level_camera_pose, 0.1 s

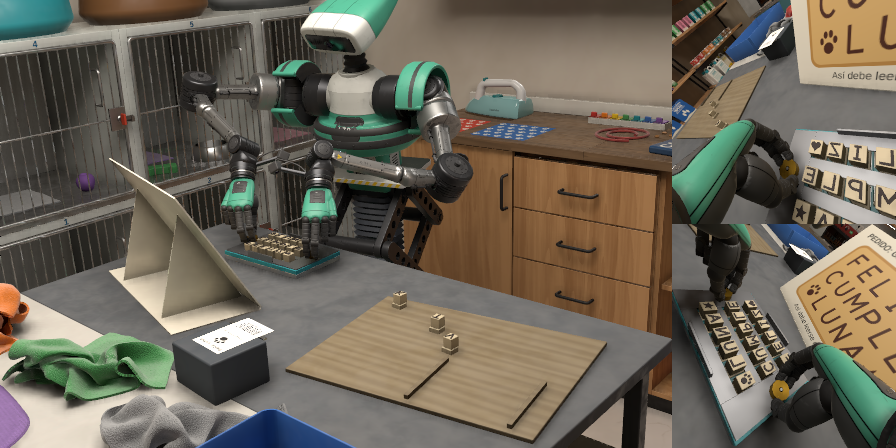R -242 626 1832, 7 100 -4, -16 -2 -99, 20, tips 15 31 123, 23 67 125, 6 65 124, -10 40 61, -21 40 55. L -94 622 1699, -7 100 -5, 0 5 100, 19, tips 16 -30 124, 24 -63 125, 6 -64 125, -10 -40 63, -21 -39 57. Base. Camera 667, -2 32 95, 100 6 0
R440656708507600496484498401020t500500500i500500500m500500500r500500500l500500500 L477655675493600495500505600019t500500500i500500500m500500500r500500500l500500500 B500500500

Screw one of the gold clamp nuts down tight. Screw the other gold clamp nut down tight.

R440656708504600493442497418004t502514496i499491498m500493498r500500498l500499499 L477656675492600499544505590004t501480493i498511497m500512495r500500498l501500497
